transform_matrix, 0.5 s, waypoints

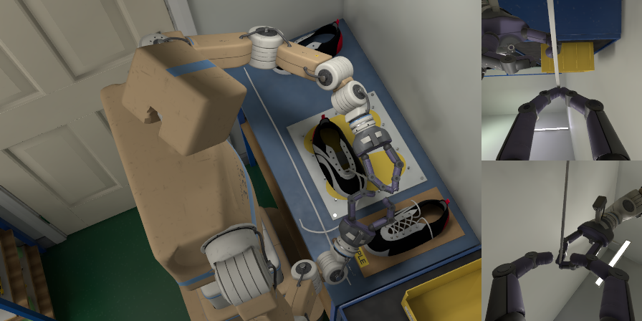R 407 -160 279, 73 37 57, -66 62 43, 23, tips 0 -20 130, 0 20 131. L 428 -169 332, 3 -95 -30, 100 3 0, 0, tips 0 3 146, 0 -9 148. Base. Camera 51 -580 1660, 5 43 -90, 92 -37 -12
right matrix: 0.191 -0.658 0.728 0.407 0.694 0.616 0.374 -0.160 -0.695 0.434 0.574 0.279; gripper: 0.023; thumb: 0.000 -0.020 0.130; index: 0.000 0.020 0.131
left matrix: -0.012 0.999 0.032 0.428 0.299 0.034 -0.954 -0.169 -0.954 -0.002 -0.299 0.332; gripper: 0.000; thumb: 0.000 0.003 0.146; index: 0.000 -0.009 0.148
base: 0.000 0.000 0.000

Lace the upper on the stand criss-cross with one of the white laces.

right matrix: 0.193 -0.650 0.734 0.425 0.711 0.609 0.352 -0.149 -0.677 0.454 0.580 0.287; gripper: 0.012; thumb: 0.000 -0.014 0.130; index: 0.000 0.015 0.131
left matrix: -0.012 0.999 0.032 0.428 0.299 0.034 -0.954 -0.169 -0.954 -0.002 -0.299 0.331; thumb: 0.000 -0.009 0.141; index: 0.000 0.010 0.139
